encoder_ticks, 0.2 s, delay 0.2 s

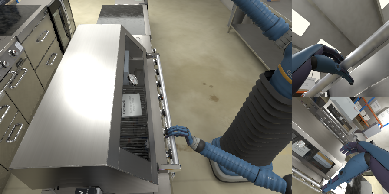R joints 123 29 -74 53 78 -98 22, 837 -312 1642, 0 0 -100, 100 0 0, 116, tips 15 -27 139, 23 111 142, 6 111 142, -11 112 137. L joints 36 40 -59 89 -98 -65 134, 846 249 971, 99 0 13, 13 0 -99, 43, tips 15 2 142, 23 -56 142, 6 -55 142, -10 -56 137. Torso joints 434. Camera 1026 826 1847, -5 -70 -71, -100 5 2
3446,2382,1206,2648,2939,929,2298,116,15,-27,139,23,111,142,6,111,142,-11,112,137,2462,2498,1374,3065,933,1305,3572,43,15,2,142,23,-56,142,6,-55,142,-10,-56,137,434

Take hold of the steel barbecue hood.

3447,2386,1207,2657,2940,927,2303,116,15,-27,139,23,111,142,6,111,142,-11,111,137,2476,2531,1411,3160,1017,1369,3485,45,15,9,142,23,-48,142,6,-47,142,-10,-48,138,435
